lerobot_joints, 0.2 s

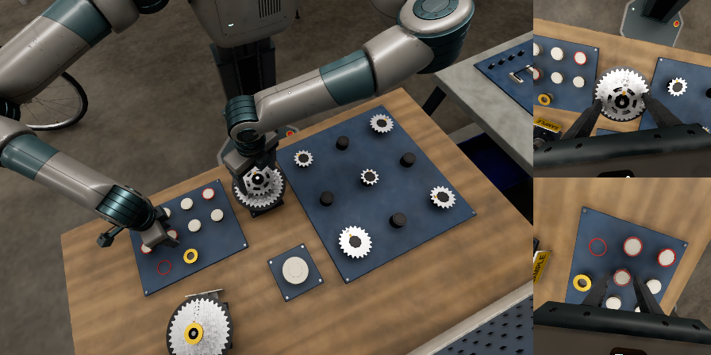R joints 75 67 -100 108 -104 70 120, 510 -430 29, 0 0 -100, -97 -25 0, 53. L joints 94 -2 -106 99 -89 73 -55, 477 -134 133, 0 0 -100, -42 91 0, 95. Torso joints 811. Base. Camera 796 -178 799, -42 9 -90, 33 94 -6
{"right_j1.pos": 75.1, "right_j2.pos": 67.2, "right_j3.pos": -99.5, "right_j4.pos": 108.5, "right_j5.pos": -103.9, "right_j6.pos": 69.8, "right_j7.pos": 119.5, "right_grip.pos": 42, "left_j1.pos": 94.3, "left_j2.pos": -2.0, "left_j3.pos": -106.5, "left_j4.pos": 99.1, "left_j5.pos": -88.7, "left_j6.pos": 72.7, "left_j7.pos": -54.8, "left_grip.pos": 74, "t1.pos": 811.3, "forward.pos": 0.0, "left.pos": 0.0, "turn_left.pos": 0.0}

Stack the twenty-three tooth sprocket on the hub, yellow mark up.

{"right_j1.pos": 75.1, "right_j2.pos": 67.2, "right_j3.pos": -99.5, "right_j4.pos": 108.5, "right_j5.pos": -103.9, "right_j6.pos": 69.8, "right_j7.pos": 119.6, "right_grip.pos": 42, "left_j1.pos": 93.3, "left_j2.pos": -2.2, "left_j3.pos": -107.3, "left_j4.pos": 98.8, "left_j5.pos": -89.6, "left_j6.pos": 72.1, "left_j7.pos": -54.8, "left_grip.pos": 66, "t1.pos": 811.3, "forward.pos": 0.0, "left.pos": 0.0, "turn_left.pos": 0.0}
